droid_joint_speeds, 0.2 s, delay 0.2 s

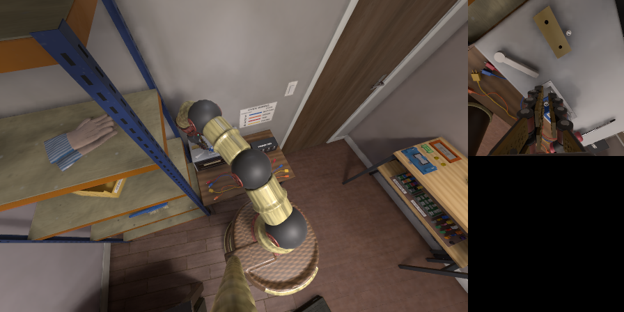R joints -22 53 21 65 -17 54 -26, 668 184 62, -9 -30 -95, 87 -49 7, 7. Torso joints 439. Base. Camera 44 176 1002, 46 -15 -88, -30 -95 0

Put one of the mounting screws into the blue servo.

[0.02, 0.02, 0.01, 0.00, 0.02, 0.01, -0.04, 0.96, 0.000, 0.000, 0.000, 0.00]
